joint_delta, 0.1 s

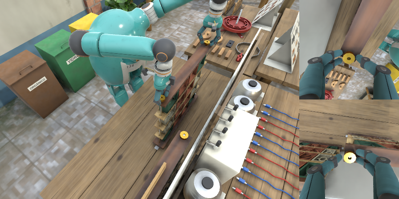R joints 128 48 -107 62 -52 93 101, 542 -176 484, 0 0 -100, -38 92 0, 34, tips 0 -26 146, 12 25 146, -12 25 146. L joints 115 75 -81 93 -65 103 -101, 443 275 484, 0 0 -100, -82 -57 1, 33, tips 0 25 145, 12 -24 146, -12 -25 146. Torso joints 485. Base. Camera 839 -498 1049, -46 40 -80, 68 73 -3

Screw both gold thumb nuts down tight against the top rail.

R477503548497466518227501t500500500i500500500m500500500 L514500480499506492782501t500500500i500499500m500500500 B500500500
